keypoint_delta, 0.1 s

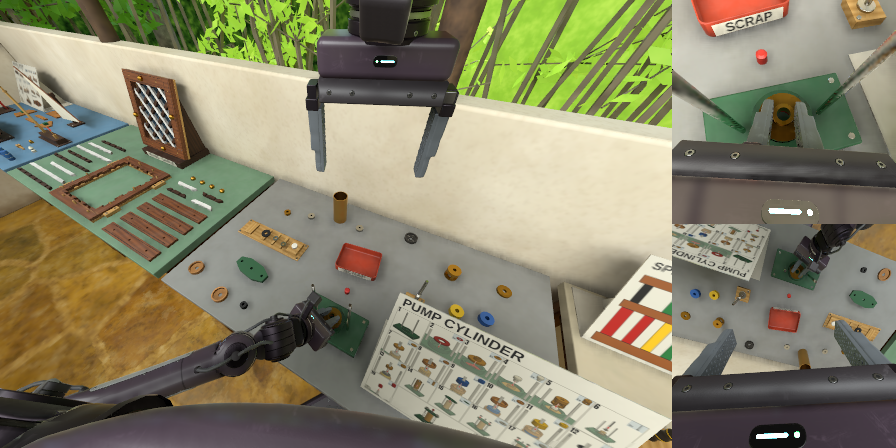R 42 152 240, 0 100 0, -99 0 10, 110. L -13 646 236, 51 71 48, 69 0 -73, 23. Base. Camera 711, 0 74 67, 100 0 0

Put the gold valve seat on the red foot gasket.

R500500500 L499508499494500508508500493 B500500500
